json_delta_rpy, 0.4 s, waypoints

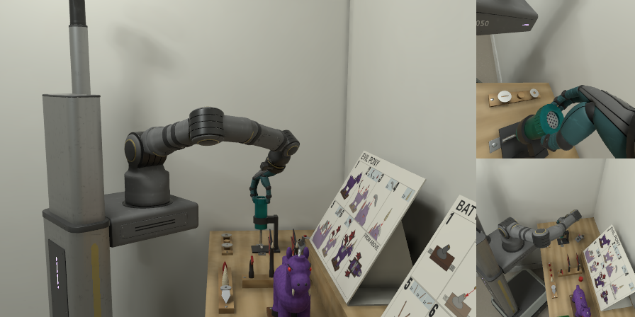R 398 -127 172, -1 -1 -100, 10 99 -1, 43, tips 7 12 104, 21 67 105, 6 68 105. Base. Camera -657 -1263 540, 64 76 -15, 76 -64 0

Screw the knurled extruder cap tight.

{"arm": {"position": {"x": 0.1, "y": -0.1, "z": 0.6}, "rotation": {"roll": 0.3, "pitch": -0.6, "yaw": -47.1}, "grip": 0.31, "thumb": {"thumb_x": 12.8, "thumb_y": 21.5, "thumb_z": -3.3}, "index": {"index_x": -3.4, "index_y": -10.8, "index_z": -2.0}, "middle": {"middle_x": -1.3, "middle_y": -10.8, "middle_z": -3.1}}, "base": {"forward": 0.1, "left": -0.1, "turn_left": 0.0}}
